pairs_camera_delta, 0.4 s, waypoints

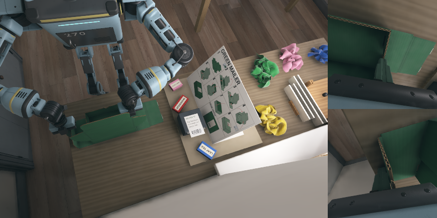R -481 140 1069, 10 63 77, 95 -28 11, 0. L -167 27 1076, -5 42 91, 95 -26 18, 0. Base. Camera 1095, 7 -36 -93

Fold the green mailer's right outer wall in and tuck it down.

R: position x=+7 y=-15 z=-26 rotation rx=-0.4 ry=+12.7 rz=-4.2 grip=+1 | L: position x=+2 y=+3 z=+12 rotation rx=+1.0 ry=-0.5 rz=-0.3 grip=+1 | base forward=+0 left=+0 turn_left=+0.0
